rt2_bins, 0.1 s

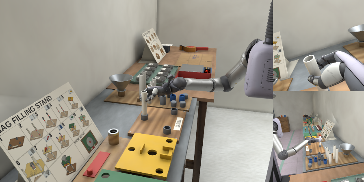R 573 -8 118, 36 85 -38, 92 -40 -2, 19, tips 13 22 104, 20 53 105, 5 55 105, -9 36 46. Base. Camera 262 1096 617, 28 -89 -37, -95 -30 -1

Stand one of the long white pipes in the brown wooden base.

0 128 128 128 128 128 128 237 127 120 130 129 132 130 128 131 130 128 128 128 128 128 128
